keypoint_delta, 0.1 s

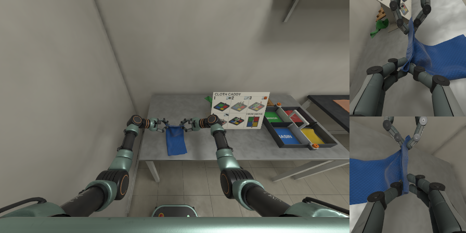R 55 660 493, -74 59 34, 0 -50 86, 0, tips 0 -10 147, 12 5 148, -12 8 148. L -56 660 491, 73 59 35, 0 51 -86, 0, tips 0 7 144, 12 -8 146, -12 -7 146. Base. Head 0 49. Camera 1595, 0 75 66, 100 0 0

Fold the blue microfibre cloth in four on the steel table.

R500499506500501500500501500t500513495i500491496m500491496 L500499507499502498499502499t500495498i500505498m500503499 B500500500
